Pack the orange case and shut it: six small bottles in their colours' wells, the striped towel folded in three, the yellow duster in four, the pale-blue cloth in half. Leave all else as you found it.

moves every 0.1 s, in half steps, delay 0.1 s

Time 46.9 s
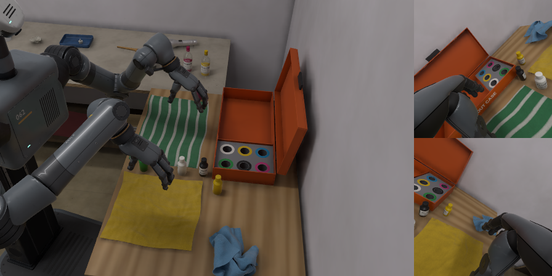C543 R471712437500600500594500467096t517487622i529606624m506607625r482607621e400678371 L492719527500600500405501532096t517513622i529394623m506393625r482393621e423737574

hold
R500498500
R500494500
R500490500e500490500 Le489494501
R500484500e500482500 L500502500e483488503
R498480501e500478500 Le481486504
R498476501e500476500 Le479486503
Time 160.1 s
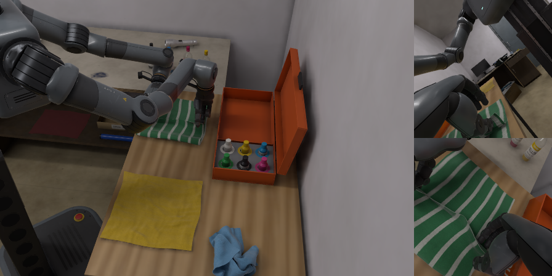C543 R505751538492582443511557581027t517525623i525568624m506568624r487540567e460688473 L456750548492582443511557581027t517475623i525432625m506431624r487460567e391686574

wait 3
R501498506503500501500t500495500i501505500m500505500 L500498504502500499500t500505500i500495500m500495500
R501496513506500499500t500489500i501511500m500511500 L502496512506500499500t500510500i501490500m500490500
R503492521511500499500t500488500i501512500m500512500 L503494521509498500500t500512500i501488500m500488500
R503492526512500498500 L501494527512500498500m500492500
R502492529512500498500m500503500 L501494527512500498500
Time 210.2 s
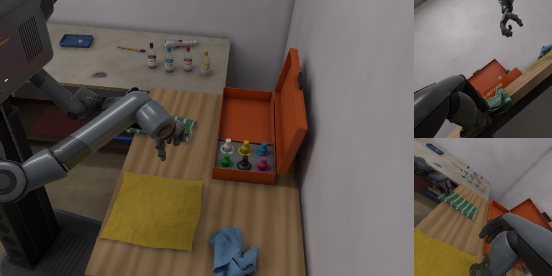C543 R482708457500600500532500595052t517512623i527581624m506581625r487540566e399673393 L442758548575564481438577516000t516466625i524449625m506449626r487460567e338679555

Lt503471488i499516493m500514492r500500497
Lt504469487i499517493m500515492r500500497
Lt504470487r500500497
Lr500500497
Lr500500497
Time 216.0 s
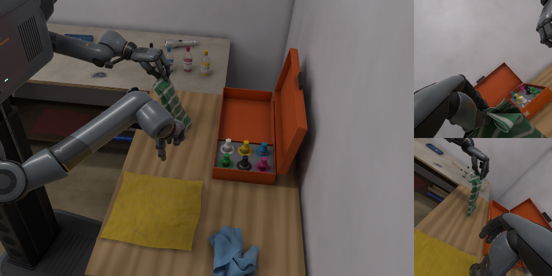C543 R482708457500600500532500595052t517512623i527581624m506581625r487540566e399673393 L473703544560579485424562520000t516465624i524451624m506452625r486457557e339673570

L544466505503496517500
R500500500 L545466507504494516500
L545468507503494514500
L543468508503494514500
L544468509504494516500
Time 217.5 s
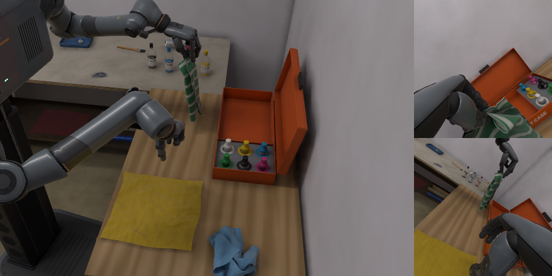C543 R482708457500600500532500595052t517512623i527581624m506581625r487540566e399673393 L497685548534594495407535514000t516464624i524451624m506452625r486457557e380679588

hold
hold
hold
L499500498
hold
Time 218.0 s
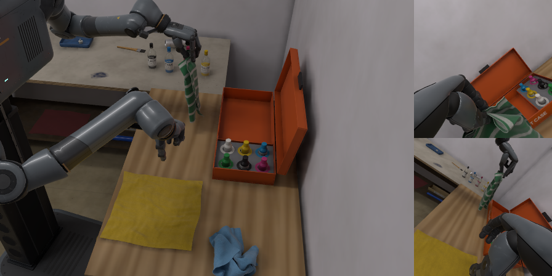C543 R482708457500600500532500595052t517512623i527581624m506581625r487540566e399673393 L497685548535594495407535514000t516464624i524451624m506452625r486457557e380679588

hold
hold
hold
hold
hold
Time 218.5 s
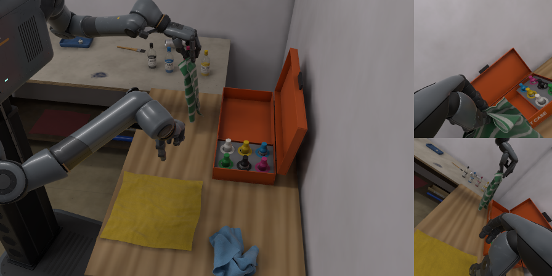C543 R482708457500600500532500595052t517512623i527581624m506581625r487540566e399673393 L497685548535594495407535514000t516464624i524451624m506452625r486457557e380679588

hold
hold
hold
hold
hold
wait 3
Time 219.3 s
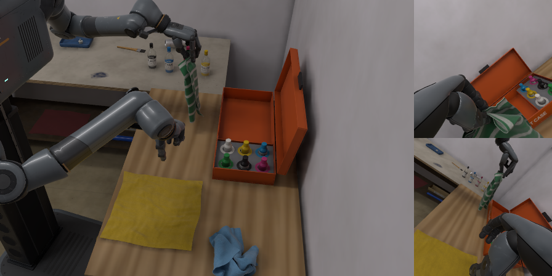C543 R482708457500600500532500595052t517512623i527581624m506581625r487540566e399673393 L497685548535594495407535514000t516464624i524451624m506452625r486457557e380679588

hold
hold
hold
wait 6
L508496507501494502500
L520494514500486504500
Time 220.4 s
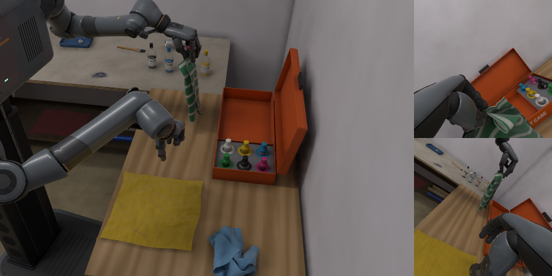C543 R482708457500600500532500595052t517512623i527581624m506581625r487540566e399673393 L497685548534594495407535513000t516464624i524451624m506452625r486457557e380679588

L531492519499476507500
L541490523498470508500
L543490526498468508500
L543488526499466507500
L541488527499466507500
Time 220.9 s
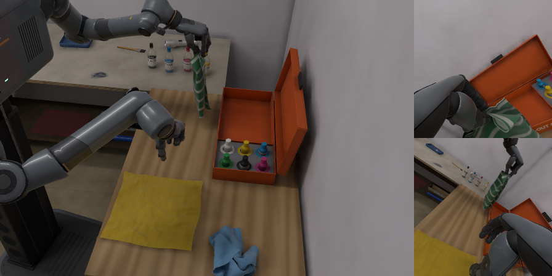C543 R482708457500600500532500595052t517512623i527581624m506581625r487540566e399673393 L506683554528596501405528489000t515465624i524451624m506452625r486457557e393682585

L541488527498466508500
L542488529499466510500
L542488529500466509500
L543490526499466507500
L543492526499466507500
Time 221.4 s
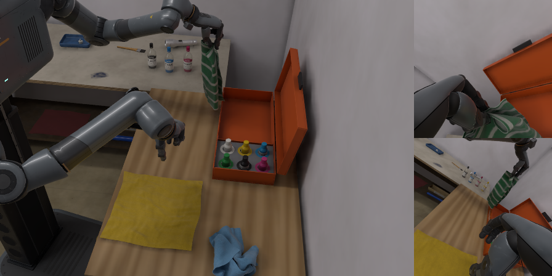C543 R482708457500600500532500595052t517512623i527581624m506581625r487540566e399673393 L518680562519598508411520459000t515464624i524451624m506452625r486457557e411681581

L539494524498466505500
L536496523498466504500
L536498523497466502500
L538500522497466502500
L537502520497466502500
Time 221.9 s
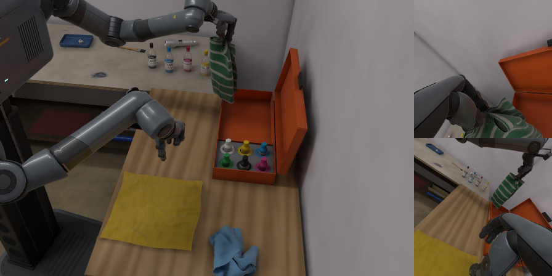C543 R482708457500600500532500595052t517512623i527581624m506581625r487540566e399673393 L528679569512599510428515432000t515464624i524451624m506452625r486457557e427677574

L537502520497466502500
L537502520497466502500
L537502520498466501500
L533506518499466503500
L530510517498466504500
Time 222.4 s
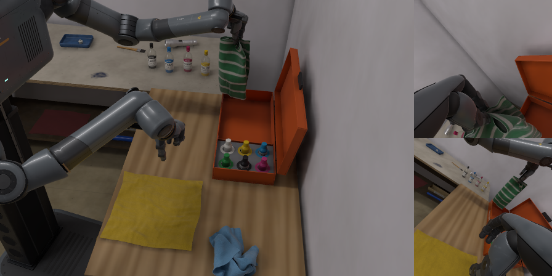C543 R482708457500600500532500595052t517512623i527581624m506581625r487540566e399673393 L537680574507599509450511414000t515464624i524451624m506452625r486457557e440671566

L527514515498472501500
L521518513500476500500
L518524511500482500500
L514526508499486498500
L513528506499486498500
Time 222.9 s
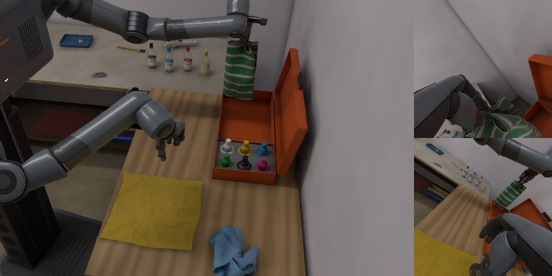C543 R482708457500600500532500595052t517512623i527581624m506581625r487540566e399673393 L545685578502600509475509404000t515464624i524451624m506452625r486457557e449664558

L510530506500488500500
L509532504500488500500
L508530502500488500500
L507522501502490499500
L505516502502494499500
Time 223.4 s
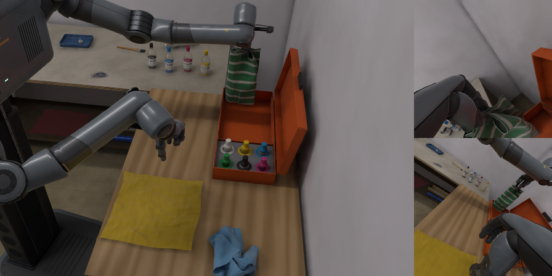C543 R482708457500600500532500595052t517512623i527581624m506581625r487540566e399673393 L548693580501600509486509401000t515464624i524451624m506452625r486457557e453661553

L503508501500496500500
L498502501
L498500501
hold
hold
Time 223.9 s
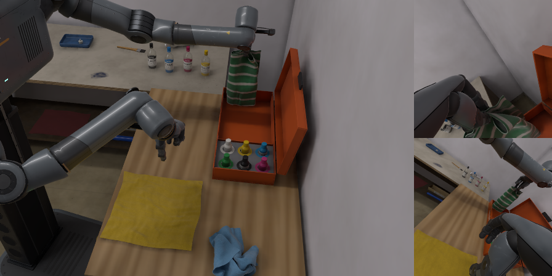C543 R482708457500600500532500595052t517512623i527581624m506581625r487540566e399673393 L548695580501600509489509401000t515464624i524451624m506452625r486457557e454660551

hold
hold
hold
hold
hold
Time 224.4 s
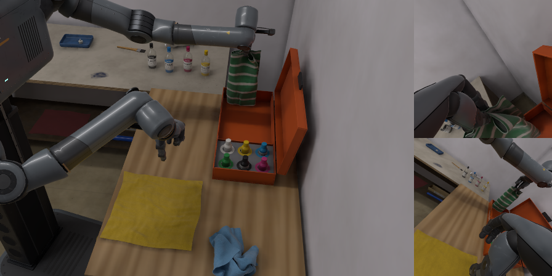C543 R482708457500600500532500595052t517512623i527581624m506581625r487540566e399673393 L548695580501600509489509401000t515464624i524451624m506452625r486457557e454660551

hold
L502504496
L502510492
L505516488
L507520484
L507522480
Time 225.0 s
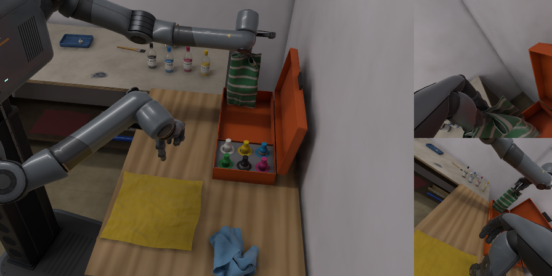C543 R482708457500600500532500595052t517512623i527581624m506581625r487540566e399673393 L549698578501600509489509401000t515464624i524451624m506452625r486457557e454660550

L505522476501500497500
L501520474
L498518471502500495500
L495518471503500494500
L494518469503500494500
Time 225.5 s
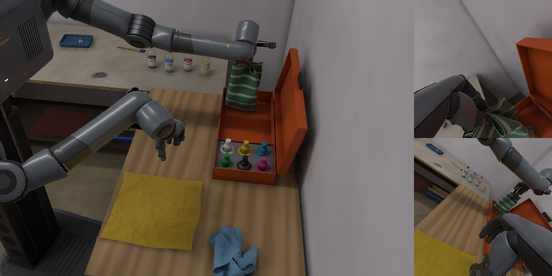C543 R482708457500600500532500595052t517512623i527581624m506581625r487540566e399673393 L550703572504599510489510401000t515464624i524451624m506452625r486457557e454661546

L494516469504502495500
L494518469504502495500
L497520470502500496500
L497524470
L497526470
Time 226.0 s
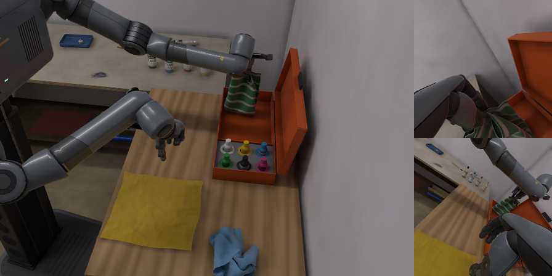C543 R482708457500600500532500595052t517512623i527581624m506581625r487540566e399673393 L549709563509599513489514402000t515464624i524451624m506452625r486457557e451667544

L495526471
L495526471
L495528471
L495528471
L495528471
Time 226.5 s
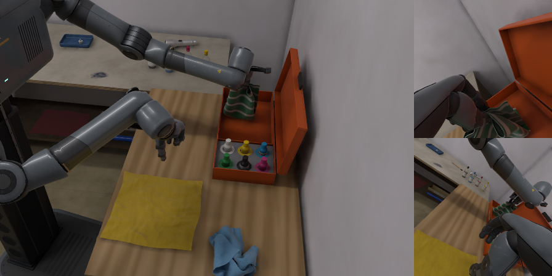C543 R482708457500600500532500595052t517512623i527581624m506581625r487540566e399673393 L548716555508599513489514402000t515464624i524451624m506452625r486457557e451668539

L496528472
L496528472
L497522479
L497516483
hold
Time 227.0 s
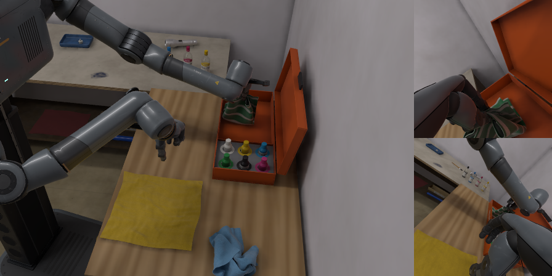C543 R482708457500600500532500595052t517512623i527581624m506581625r487540566e399673393 L547723548509599513488514402000t515464624i524451624m506452625r486457557e451668533

L499502498
hold
hold
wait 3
R500504500 L500498500e499504510
R500512500e500512500 Le498514513
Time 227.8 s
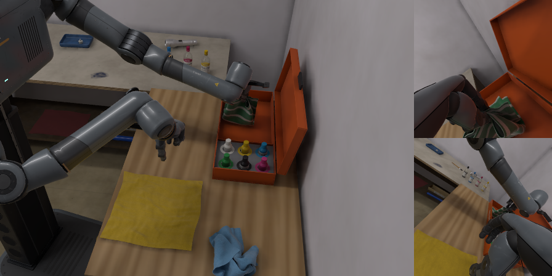C543 R482708457500600500532500595052t517512623i527581624m506581625r487540566e399673393 L547724547509599513488514402000t515464624i524451624m506452625r486457557e451668533

R498520501e500520500 Le497522511
R500526500e500526500 L500498500e499528510
R500530500e500532500 Le499534510
R500534500e500536500 Le499536510
R500536500e500538500 Le500536509
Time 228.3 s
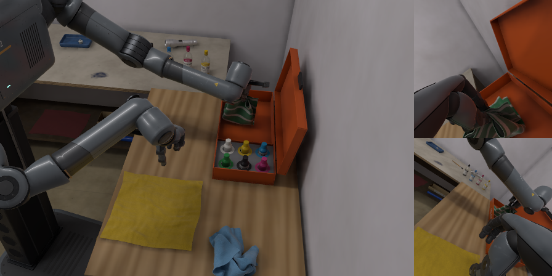C543 R482714457500600500532500595052t517512623i527581624m506581625r487540566e399679393 L546724547509599513488514402000t515464624i524451624m506452625r486457557e451675536

R500538500e500540500 Le502536508
R500538500e500538500 L502500499e502536508
R500534500e500536500 Le503532505
R500528500e500530500 Le502526503
R498522501e500524500 Le502520503
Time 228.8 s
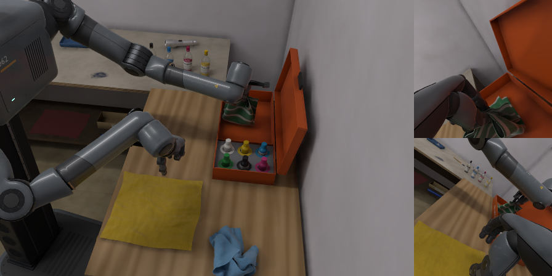C543 R482724457500600500532500595052t517512623i527581624m506581625r487540566e399689393 L546724547509599513488514402000t515464624i524451624m506452625r486457557e451684538

R498516501e500516500 L500500500
R500510500
hold
hold
hold
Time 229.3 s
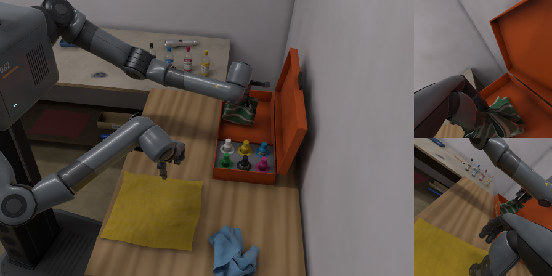C543 R482728457500600500532500595052t517512623i527581624m506581625r487540566e399693393 L547724547509599513489514402000t515464624i524451624m506452625r486457557e452687538

L498508497502500499500
L498514492
L497522486501500497500
L496526481502502496500
L495530480503502498500
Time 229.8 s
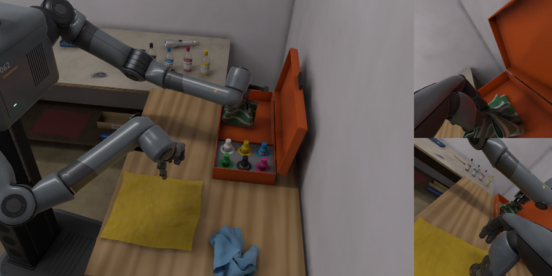C543 R482728457500600500532500595052t517512623i527581624m506581625r487540566e399693393 L546727545510599514488515402000t515464624i524451624m506452625r486457557e451688537

L497528479503502498500
L497528479
L497528479502500496500
L498528480
L496528481503502498500
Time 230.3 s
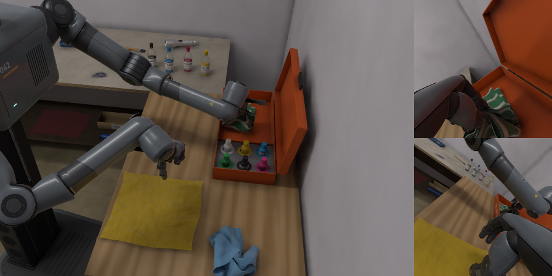C543 R482728457500600500532500595052t517512623i527581624m506581625r487540566e399693393 L546735539513598517488518402000t515464624i524451624m506452625r486457557e450690533

L496526481
L495526482503502498500
L497522483
L496524484503500498500
L496522484
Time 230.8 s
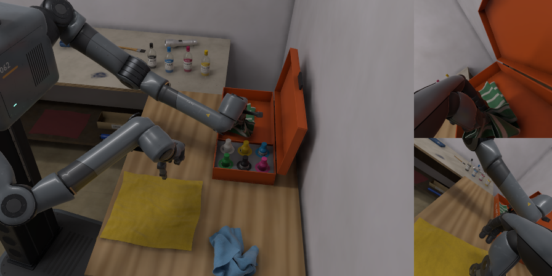C543 R482728457500600500532500595052t517512623i527581624m506581625r487540566e399693393 L545741535514597519486521403000t515464624i524451624m506452625r486457557e449690529

L496524484502502499500
L496522481503502498500
L497522483
L498522488502502499500
L498522492
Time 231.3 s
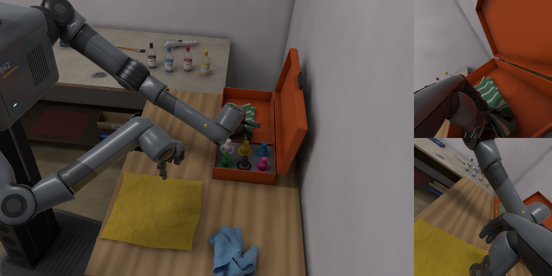C543 R482728457500600500532500595052t517512623i527581624m506581625r487540566e399693393 L544747531515596522486524404000t515464624i524451624m506452625r486457557e449689524

L498520497
L499516498
L498514501
L500510500
hold
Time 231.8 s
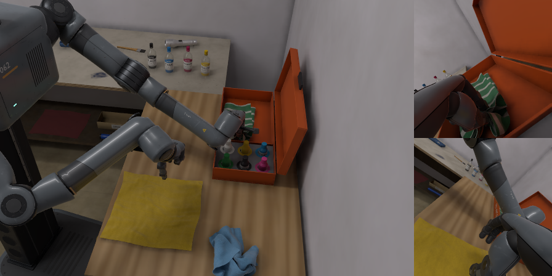C543 R482728457500600500532500595052t517512623i527581624m506581625r487540566e399693393 L544752529516596522485524404000t515464624i524451624m506452625r486457557e449688520

R500500500
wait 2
Lt504473489i499512495m500510494
Lt503487495i500498500m500498498r500502504
Lt502504499i501486501m500485500r500501505
Lt501511499i502482500m500484500r500503507
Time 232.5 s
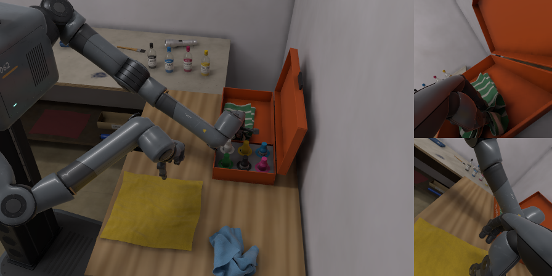C543 R482728457500600500532500595052t517512623i527581624m506581625r487540566e399693393 L544753529516596522485524404000t516464624i524449625m506450624r487458559e449687519

Lt501514500i502482499m500481501r500502507
Lt500509500i501488498m500490500r500501505
Li500496499m500495500
Li500501500
R499500498 L500500500
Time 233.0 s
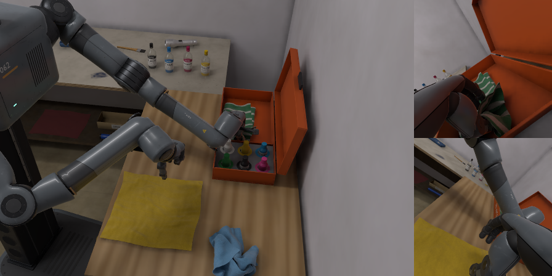C543 R482728457500600500532500595052t517512623i527581624m506581625r487540566e399693393 L544753529516596522485524404028t517475623i526430624m506431624r487460567e449687519

hold
hold
L499498498t500499500
L499496498
L500494500
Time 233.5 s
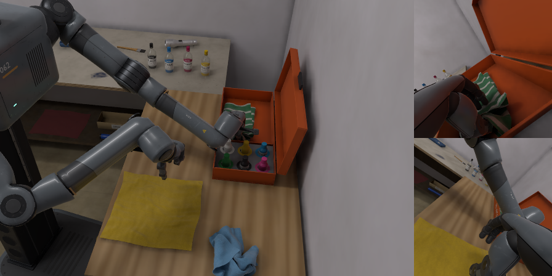C543 R482728457500600500532500595052t517512623i527581624m506581625r487540566e399693393 L544753529516596522485524404027t517475623i525432624m506431624r487460567e449687519

L501492502
L501492502
L500488504496500500500
L499482507489502501500
R499500503 L499478514488502502500
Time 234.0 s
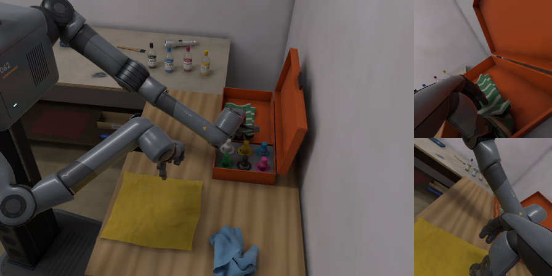C543 R482728456500600500532500595052t517512623i527581624m506581625r487540566e399693393 L544750530516597520485522404027t517475623i525432624m506431624r487460567e449689522

L498474517488502502500
L498474513488502502500
L500476512489502501500
L500478509489502501500
L500484509491502500500
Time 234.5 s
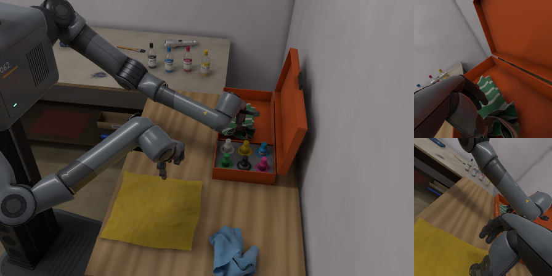C543 R482728457500600500532500595052t517512623i527581624m506581625r487540566e399693393 L544744533514599508483511402027t517475623i525432624m506431624r487460567e446694532

L500488504496502500500
R499498498
hold
hold
hold
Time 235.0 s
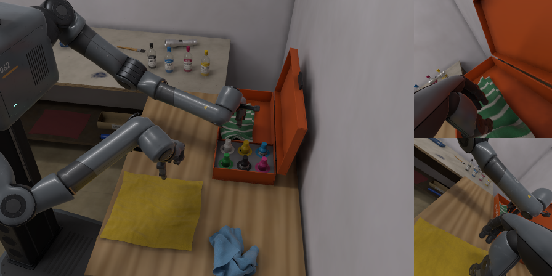C543 R481728457500600500532500595052t517512623i527581624m506581625r487540566e399693393 L544742534514599505482508402027t517475623i525432624m506431624r487460567e446695534

hold
hold
R501500502
L500502500498500501500
L500506496497498502500
L499512489495496503500
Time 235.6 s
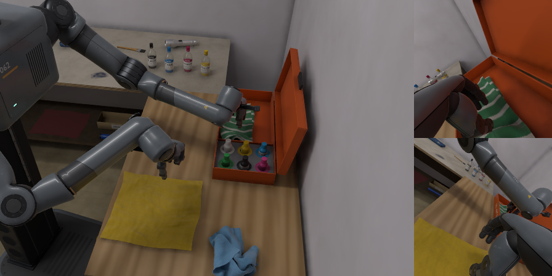C543 R482728457500600500532500595052t517512623i527581624m506581625r487540566e399693393 L544742534513599504482507402027t517475623i525432624m506431624r487460567e446695534

L497518483493496504500
L496522481494496506500
L496522484496498505500
R499500498 L498522488497498502500
R500500500 L499520494
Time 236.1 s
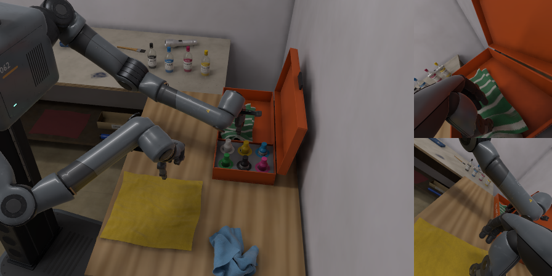C543 R482728457500600500532500595052t517512623i527581624m506581625r487540566e399693393 L543748530509600500485501401027t517475623i525432624m506431624r487460567e447693530

L499518498498500501500
L500516500
L499510498
hold
L500500500
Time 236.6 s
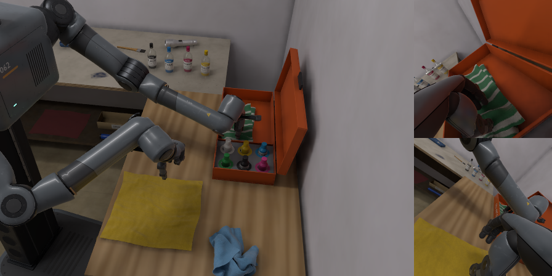C543 R482728457500600500532500595052t517512623i527581624m506581625r487540566e399693393 L543752529509600499485500401027t517475623i525432624m506431624r487460567e448692528

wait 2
L500502500
L500506500
L500508500
L500510500
L500510500
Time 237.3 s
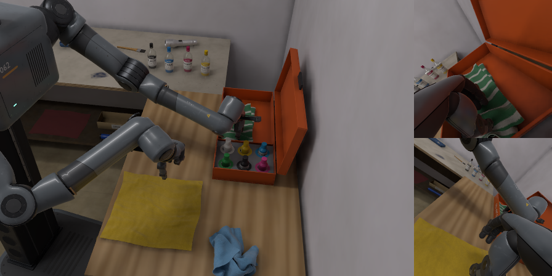C543 R482728457500600500532500595052t517512623i527581624m506581625r487540566e399693393 L543753529509600499485500401027t517475623i525432624m506431624r487460567e448691527

L500508500
R499500498 L499506498
R500500500 L498504501t499501501
R500500500 L499502498
Lm500501500
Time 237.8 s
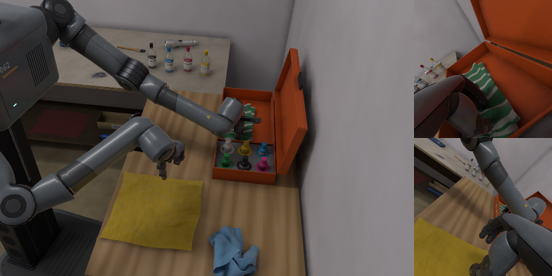C543 R482728457500600500532500595052t517512623i527581624m506581625r487540566e399693393 L543754529509600499485500401026t517474623i525432624m506431624r487460567e448691527

hold
L498504501t500508500i500495500m500496500
L499506503t500515500i501490500m500490500
L501506506t500517500
L499506507t500515499m500493500
L500504509t500511500m500495501
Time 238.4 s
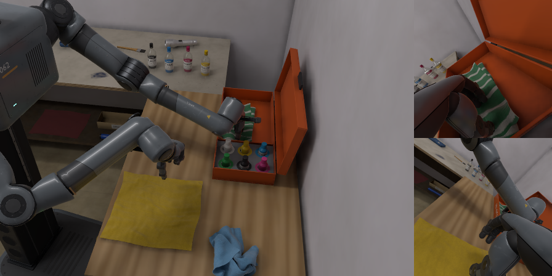C543 R481728457500600500532500595052t517512623i527581624m506581625r487540566e399693393 L543754529509600499485500401042t517482624i526423624m506425624r487460567e448691527

L500504509m500496501
L501504511
R500500500 L500504512t500498500i500501500m500499501
L501504513t500488500i500504500m500504500r500500498
R501500502 L502504515t501479498i499508499m500507499r500500497
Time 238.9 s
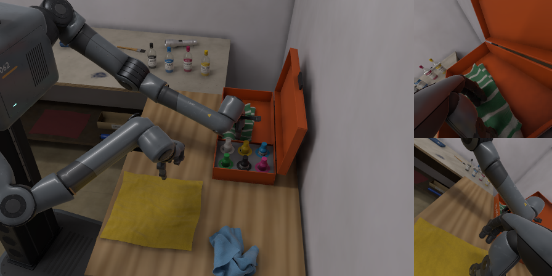C543 R481728457500600500532500595052t517512623i527581624m506581625r487540566e399693393 L543754531509600499485500401053t517491624i526422624m506422624r487460567e448691528

L500504516t501475496i499510499m500509498
L501504513t501483497r500500497
L501504511t500494499i500504500m500504500r500500497
Lt500502501r500500497
Lt500504502r500500497
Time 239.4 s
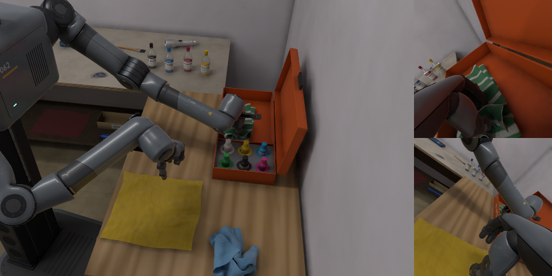C543 R482728457500600500532500595052t517512623i527581624m506581625r487540566e399693393 L544755534509600499485500401019t518468621i525433623m506433622r487460562e448691529

Lm500500501
Lt499504501r500499499
Li500500501m500500501r500499501
L499500498r500499502
L499494498r500500503
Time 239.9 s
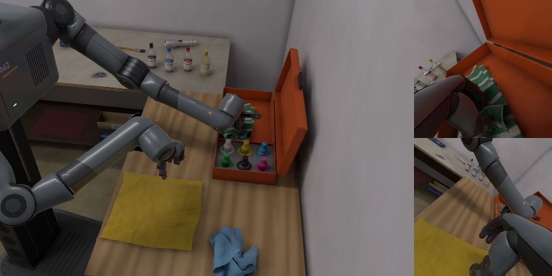C543 R481728457500600500532500595052t517512623i527581624m506581625r487540566e399693393 L544755535509600499485500401021t517471622i525433624m506434623r487459560e448691530

R499500498 L500486500t500502501
R499500498 L502476499r500501502
L500472500t500505501i501494500m500494501r500501505
L497470499t500511500i501489500m500488500
L496470498500504500500t500510500i501490500m500489500r500500503
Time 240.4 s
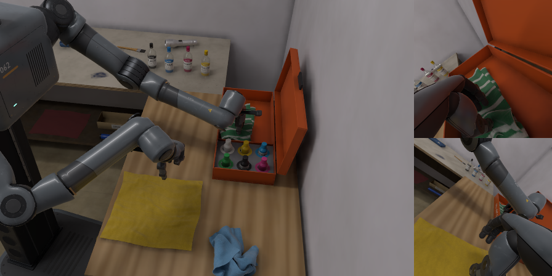C543 R482728457500600500532500595052t517512623i527581624m506581625r487540566e399693393 L544751534509600499485500401024t517474623i525433625m506434624r487460563e448692531

L494466497500510500500
L488466495501518502500
L482464492501524502500i500499500e477526536
R499500503 L479462491502528503500e474524540
L476462491500530504500
